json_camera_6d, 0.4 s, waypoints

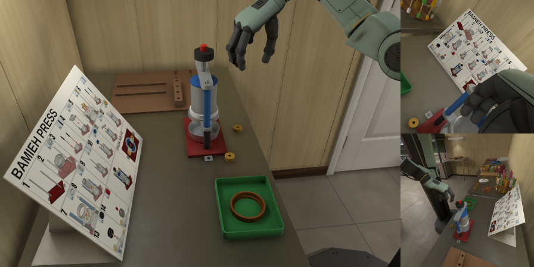R 142 -198 845, 0 79 61, -91 25 -33, 60, tips 20 16 149, 31 96 150, 8 96 150, -13 48 80. Camera 1408, -1 -79 -61
{"arm": {"position": [0.142, -0.198, 0.845], "rotation": [0.418, 0.556, -0.718, -0.908, 0.253, -0.333], "gripper": 0.060, "thumb": [0.020, 0.016, 0.149], "index": [0.031, 0.096, 0.150], "middle": [0.008, 0.096, 0.150], "ring": [-0.013, 0.048, 0.080]}}

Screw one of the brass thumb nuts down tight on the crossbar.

{"arm": {"position": [0.136, -0.080, 0.872], "rotation": [0.687, 0.439, -0.579, -0.727, 0.422, -0.542], "gripper": 0.061, "thumb": [0.020, 0.016, 0.149], "index": [0.031, 0.096, 0.150], "middle": [0.008, 0.095, 0.150], "ring": [-0.013, 0.048, 0.080]}}
